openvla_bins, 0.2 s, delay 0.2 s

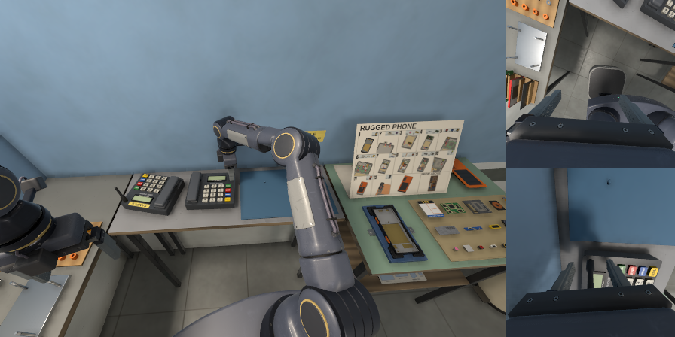R -96 13 878, 0 70 72, 21 70 -68, 60. L -333 183 396, 0 69 72, 93 -25 25, 110. Base. Camera 702, 0 -69 -72

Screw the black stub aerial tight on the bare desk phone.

128 116 115 128 128 128 139 128 128 128 128 128 128 255 128 128 128
